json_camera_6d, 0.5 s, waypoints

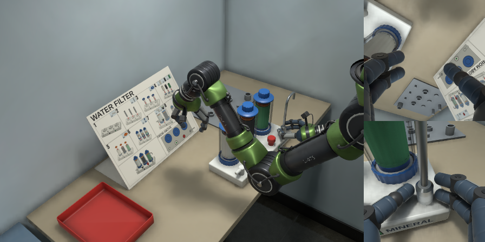R 402 29 1441, -53 -14 83, 79 -44 43, 25, tips 0 -21 144, 12 21 146, -12 20 146. L 35 14 1239, 18 66 73, -95 -8 31, 49, tips 0 34 146, 12 -33 146, -12 -32 147. Base. Camera 1774, -6 -80 -60
{"right": {"position": [0.402, 0.029, 1.441], "rotation": [-0.309, -0.885, -0.348, 0.788, -0.444, 0.428], "gripper": 0.025, "thumb": [0.000, -0.021, 0.144], "index": [0.012, 0.021, 0.146], "middle": [-0.012, 0.020, 0.146]}, "left": {"position": [0.035, 0.014, 1.239], "rotation": [-0.263, 0.744, -0.614, -0.948, -0.083, 0.306], "gripper": 0.049, "thumb": [0.000, 0.034, 0.146], "index": [0.012, -0.033, 0.146], "middle": [-0.012, -0.032, 0.147]}, "base": [0.000, 0.000, 0.000]}

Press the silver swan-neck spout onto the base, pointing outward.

{"right": {"position": [0.402, 0.029, 1.441], "rotation": [-0.265, -0.874, -0.408, 0.754, -0.451, 0.477], "gripper": 0.030, "thumb": [0.000, -0.024, 0.145], "index": [0.012, 0.023, 0.146], "middle": [-0.012, 0.023, 0.146]}, "left": {"position": [0.035, 0.014, 1.239], "rotation": [-0.264, 0.744, -0.614, -0.948, -0.083, 0.306], "gripper": 0.050, "thumb": [0.000, 0.034, 0.146], "index": [0.012, -0.033, 0.147], "middle": [-0.012, -0.033, 0.147]}, "base": [0.000, 0.000, 0.000]}
